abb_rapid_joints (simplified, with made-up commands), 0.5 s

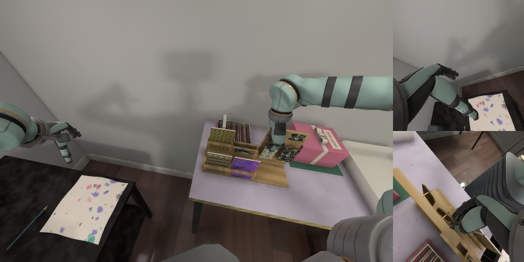R joints 102 97 -107 113 -101 96 24, 387 -413 170, 36 -23 -90, -85 32 -42, 9, tips 12 29 104, 18 51 104, 3 50 105. L joints 67 71 -50 120 85 -95 92, 514 222 213, 0 0 -100, -100 0 0, 81, tips 13 10 103, 18 -89 104, 3 -89 105. Torso joints 233. Base. Camera 146 -28 577, 65 -25 -72, -31 -95 4
T_ROB_R: MoveAbsJ [102.4,96.9,-107.1,113.4,-101.2,95.8,24.4], v10, fine, tool0;
T_ROB_R: g_MoveTo 9.2;
T_ROB_R: Set_thumb [11.7,28.9,104.5];
T_ROB_R: Set_index [18.0,50.9,104.3];
T_ROB_R: Set_middle [3.3,50.5,105.1];
T_ROB_L: MoveAbsJ [67.0,70.9,-49.7,119.8,85.4,-94.9,92.5], v10, fine, tool0;
T_ROB_L: g_MoveTo 80.6;
T_ROB_L: Set_thumb [12.7,10.3,103.3];
T_ROB_L: Set_index [17.8,-89.0,104.3];
T_ROB_L: Set_middle [3.4,-89.5,105.3];
Set_torso [233.3];
Set_base [0.0,0.0,0.0];

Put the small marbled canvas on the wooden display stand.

T_ROB_R: MoveAbsJ [105.5,90.2,-107.5,109.8,-103.7,106.0,6.6], v60, fine, tool0;
T_ROB_R: g_MoveTo 12.3;
T_ROB_R: Set_thumb [12.7,26.9,104.5];
T_ROB_R: Set_index [18.0,51.1,105.6];
T_ROB_R: Set_middle [3.3,52.0,105.1];
T_ROB_L: MoveAbsJ [67.0,70.9,-49.7,119.8,85.4,-94.8,92.4], v10, fine, tool0;
